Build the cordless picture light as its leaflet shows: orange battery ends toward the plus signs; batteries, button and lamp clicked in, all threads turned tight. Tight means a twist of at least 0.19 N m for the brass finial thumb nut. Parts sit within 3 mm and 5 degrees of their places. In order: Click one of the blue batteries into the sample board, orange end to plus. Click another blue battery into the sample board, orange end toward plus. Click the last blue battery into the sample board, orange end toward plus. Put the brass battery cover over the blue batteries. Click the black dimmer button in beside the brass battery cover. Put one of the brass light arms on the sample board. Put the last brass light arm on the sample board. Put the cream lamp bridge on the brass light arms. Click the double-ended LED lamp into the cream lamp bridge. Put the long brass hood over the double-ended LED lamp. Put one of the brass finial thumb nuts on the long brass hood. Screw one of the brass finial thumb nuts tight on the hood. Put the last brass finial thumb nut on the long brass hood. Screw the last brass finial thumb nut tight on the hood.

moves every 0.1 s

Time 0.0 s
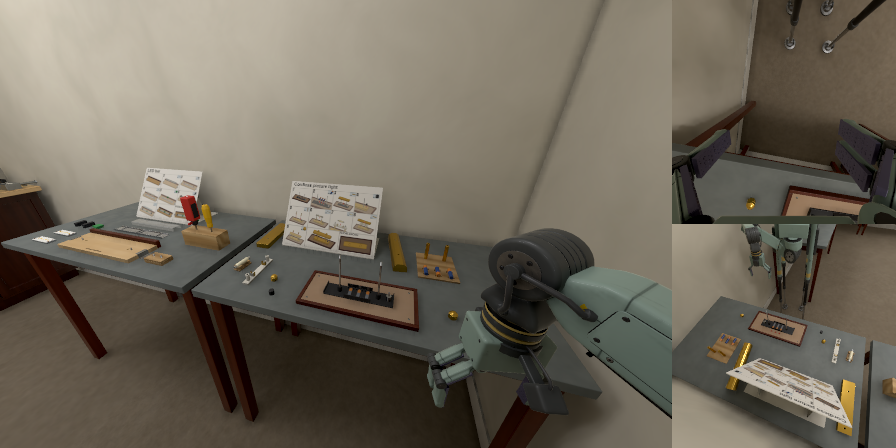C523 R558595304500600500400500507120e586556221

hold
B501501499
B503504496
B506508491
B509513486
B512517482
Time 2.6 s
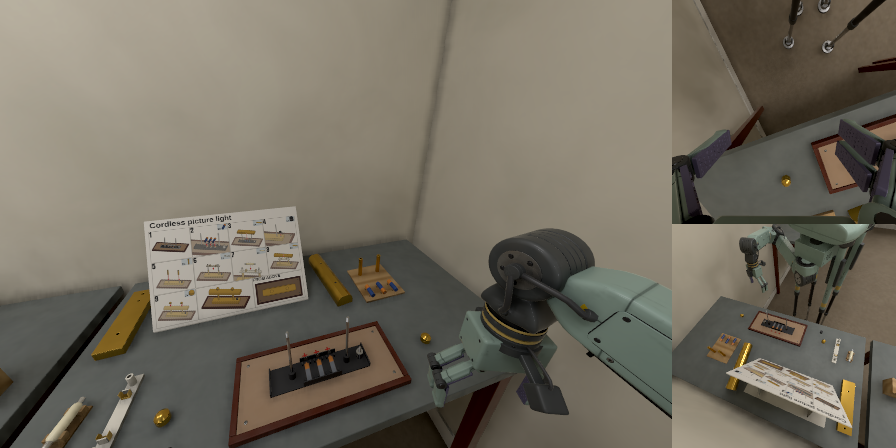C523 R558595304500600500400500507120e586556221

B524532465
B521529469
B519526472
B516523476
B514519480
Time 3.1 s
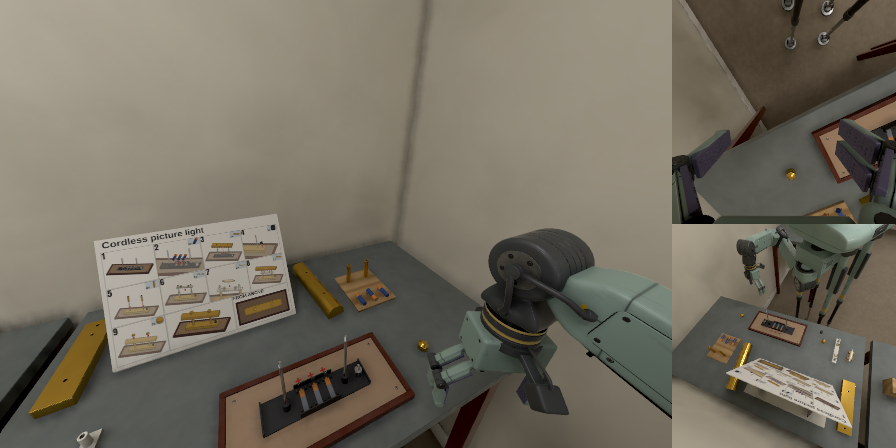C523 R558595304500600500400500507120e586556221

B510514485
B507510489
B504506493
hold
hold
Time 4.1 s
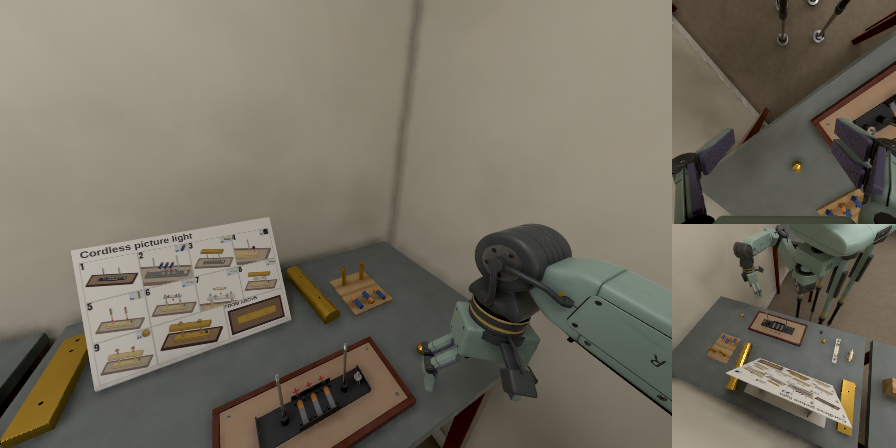C523 R555596309500600500403500524110e585551226

R479504543500540500460e506494552
R477505547500543500460e505496556
R476505548501544500460e501498558
R476504548501544500460e500504558
R477504548501544500460e496506557
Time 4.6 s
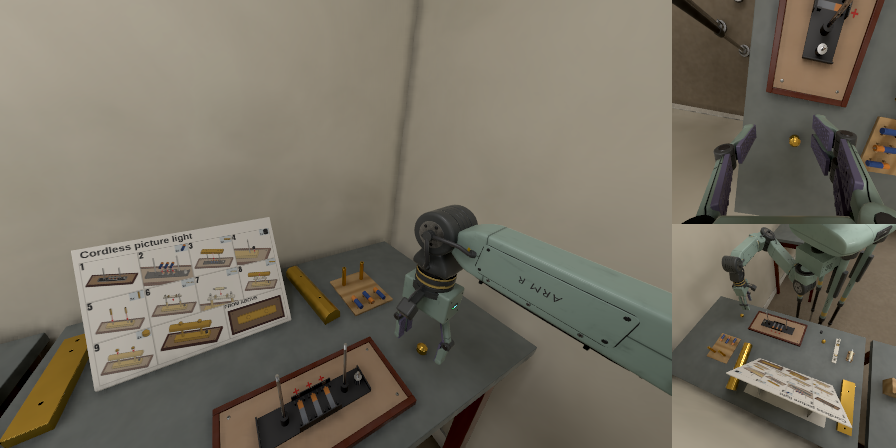C523 R543598333500600499445500584065e587549254

R477505548501544500461e492504555
R476505548501545500500e487501552
R476504547501544500500e485504550
R477505547501544500500e481499546
R477505547501544500500e479502546
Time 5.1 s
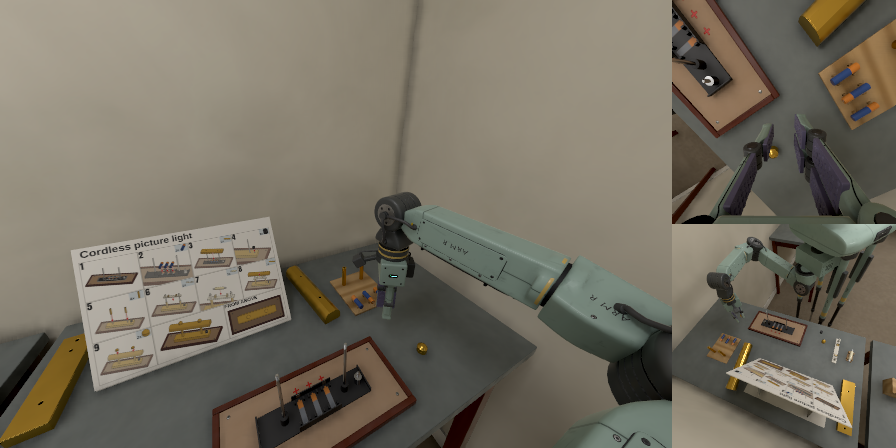C523 R531600357500600499520501598026e579550281

R477504547501544500500e477505546
R477505546501543500500e474504543
R479505543501539500500
R483506536501533500500
R487513527501525500500
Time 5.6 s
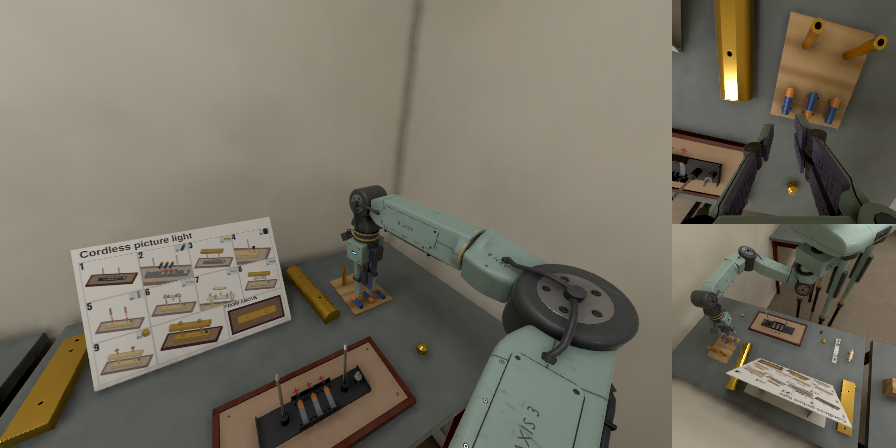C523 R520603379500600499579501561026e566550302

R492520519501517500500
R496519509501509500500
R499514503
hold
hold
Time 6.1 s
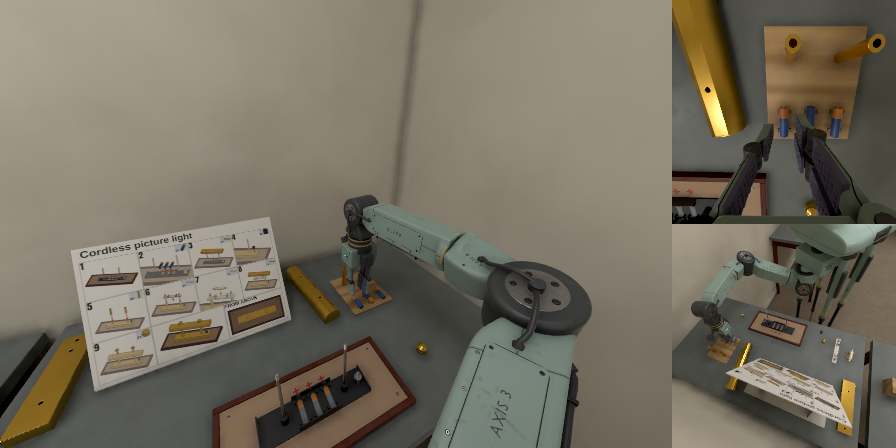C523 R517610384500600500588500547026e564553306

R500500500
hold
hold
R500507499
R501515499
R501520498
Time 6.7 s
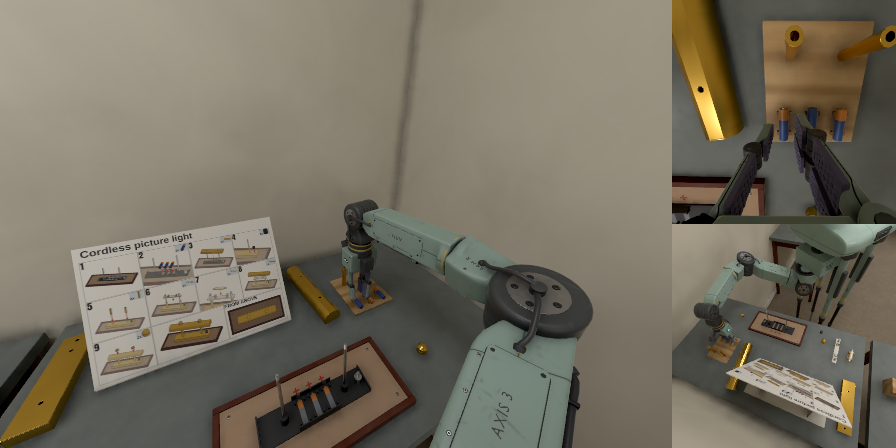C523 R518614384500600500588500547026e564554306

R501519498
R500515499
R500510500
R500505500
hold
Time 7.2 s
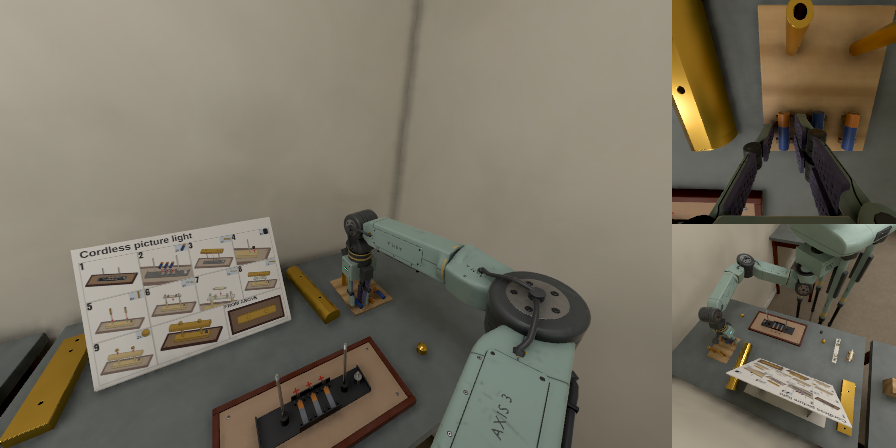C523 R518620383500600500588500547026e565557306

hold
R500500500500500500482
hold
hold
hold
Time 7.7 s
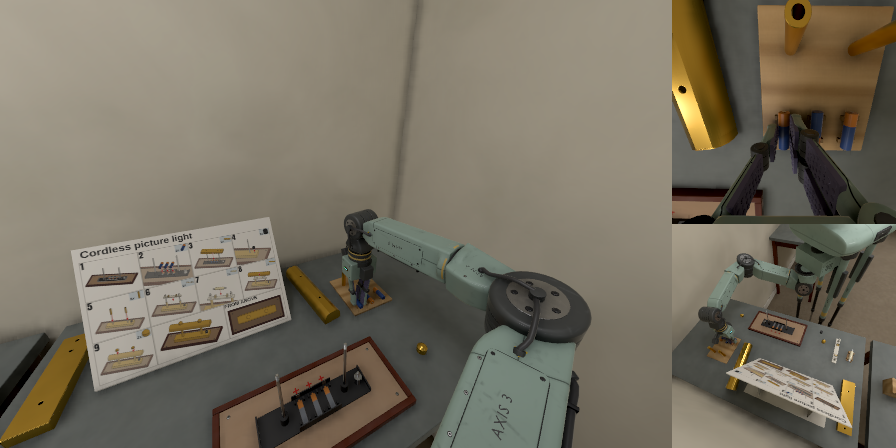C523 R518620383500600500588500547014e566557306

hold
hold
hold
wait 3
R500493500
R498485497
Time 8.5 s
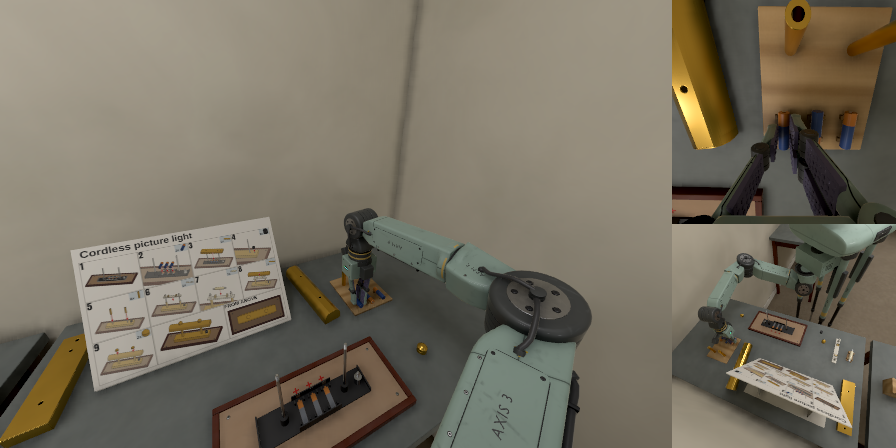C523 R518618383500600500588500547013e565557306

R492482487500500498500
R485486475501500497500e505493491
R477487461502500496500e510496487
R471486450502501496500e511499487
R468485443502501495500e507497490
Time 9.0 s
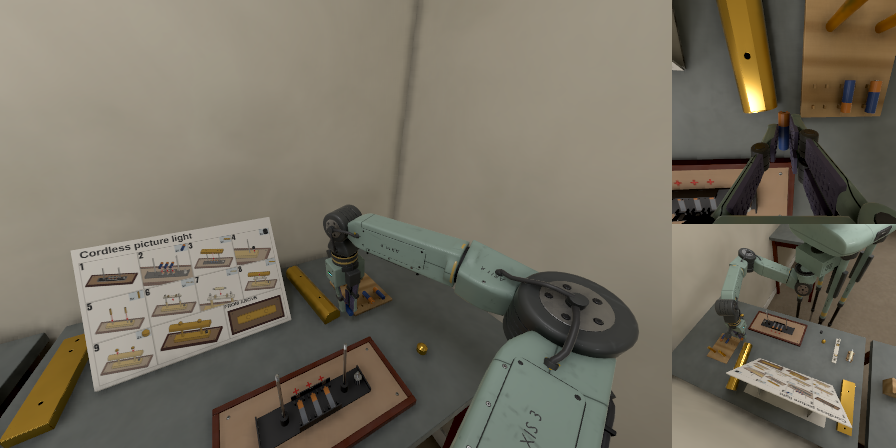C523 R507610365506600504588493547013e568553301

R467487443501501495500e502490492
R467489445501501495500e496484495
R469491445501501495500e495495503
R476496447501500496500e498501503
R486500451501500497500e501498498
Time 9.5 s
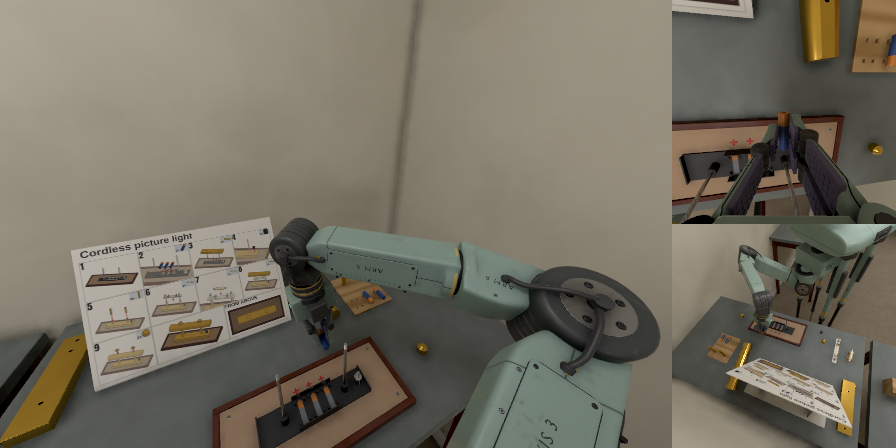C523 R493606337515599508588483545013e568550299

R500502452
R511502454
R515506462
R513510473
R507512486
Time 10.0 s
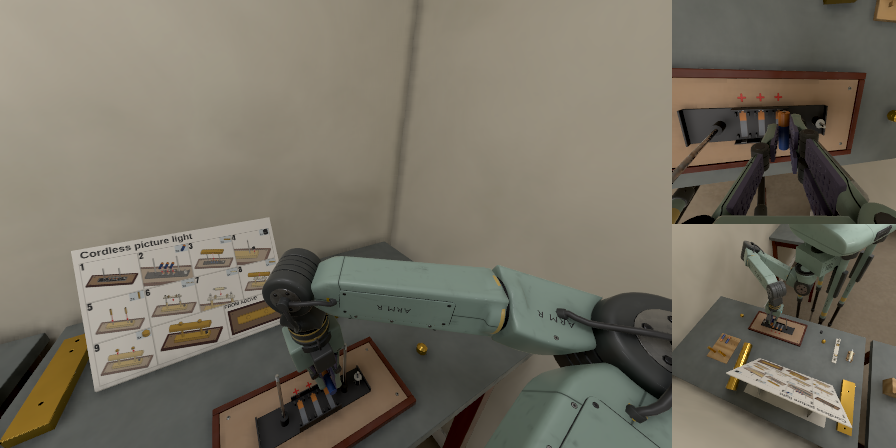C523 R498609318515598509588482545013e575550289

R503511494
R500507499
hold
hold
hold
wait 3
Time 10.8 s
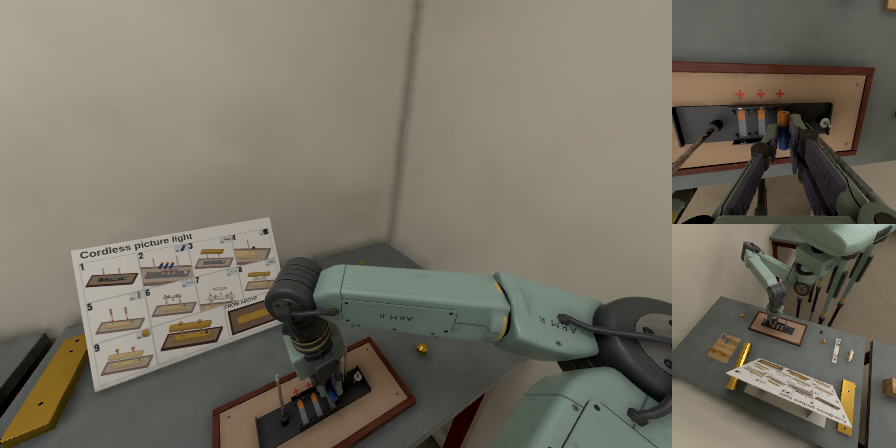C523 R498612317515598508588483545013e576551289

R500501500503500501500
R500502500506500503500
R500503499507500503500
R500503499505500503500
R500504500
